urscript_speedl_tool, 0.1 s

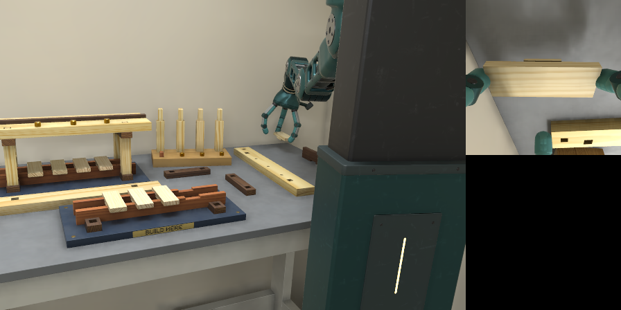R 169 360 1510, -25 97 -8, -17 -13 -98, 92, tips 0 -63 153, 53 30 153, -34 20 152. Base. Camera 425, 1 28 96, 100 -5 0

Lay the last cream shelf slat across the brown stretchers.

speedl(in_tool([-0.019, 0.009, -0.081, 0.00, 0.00, 0.00]), a=5)
rq_move(121)
set_thumb([0.000, 0.000, 0.000])
set_index([0.000, 0.000, 0.000])
set_middle([0.000, 0.000, 0.000])
set_base([0.000, 0.000, 0.00])
